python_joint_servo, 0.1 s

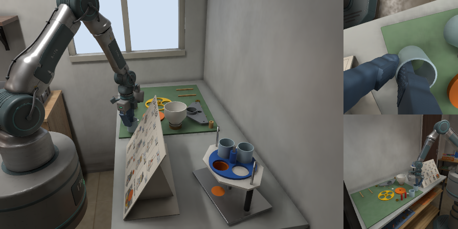R joints -50 42 113 0 24 81, 350 379 67, 0 0 -100, 53 85 0, 5. Torso joints 243. Base. Camera 406 -735 733, 12 86 -49, 99 -15 -1
arm.servo_j([-0.870, 0.740, 1.979, 0.005, 0.421, 1.420])
arm.gripper.move(0.005)
torso.move(0.243)
base.move(0.000, 0.000, 0.000)

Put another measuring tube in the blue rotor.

arm.servo_j([-0.866, 0.627, 1.992, 0.004, 0.520, 1.416])
arm.gripper.move(0.002)
